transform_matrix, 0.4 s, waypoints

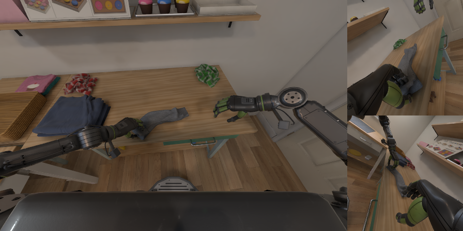R 389 -222 994, 10 29 -95, 27 91 31, 52, tips 15 13 124, 21 80 125, 4 81 126, -12 81 122, -28 82 109. L 374 182 881, 21 -18 -96, -73 63 -28, 30, tips 15 -23 124, 21 -69 125, 4 -69 125, -12 -68 122, -28 -70 109. Base. Head 0 54. Camera 94 0 1420, 58 0 -81, 0 -100 0
right matrix: -0.957 0.274 0.095 0.389 0.290 0.911 0.292 -0.222 -0.007 0.307 -0.952 0.994; gripper: 0.052; thumb: 0.015 0.013 0.124; index: 0.021 0.080 0.125; middle: 0.004 0.081 0.126; ring: -0.012 0.081 0.122; little: -0.028 0.082 0.109
left matrix: -0.655 -0.725 0.212 0.374 -0.756 0.631 -0.177 0.182 -0.005 -0.276 -0.961 0.881; gripper: 0.030; thumb: 0.015 -0.023 0.124; index: 0.021 -0.069 0.125; middle: 0.004 -0.069 0.125; ring: -0.012 -0.068 0.122; little: -0.028 -0.070 0.109
base: 0.000 0.000 0.000
head: -0.002 0.949

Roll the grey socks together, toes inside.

right matrix: -0.955 0.283 0.091 0.390 0.297 0.908 0.295 -0.222 0.000 0.308 -0.951 0.993; gripper: 0.051; thumb: 0.016 0.013 0.125; index: 0.022 0.080 0.126; little: -0.028 0.082 0.110
left matrix: -0.656 -0.724 0.213 0.379 -0.755 0.630 -0.180 0.177 -0.003 -0.279 -0.960 0.880; gripper: 0.018; thumb: 0.015 -0.028 0.125; index: 0.021 -0.060 0.125; middle: 0.004 -0.060 0.125; ring: -0.012 -0.058 0.122; little: -0.028 -0.062 0.109
head: 0.001 0.948
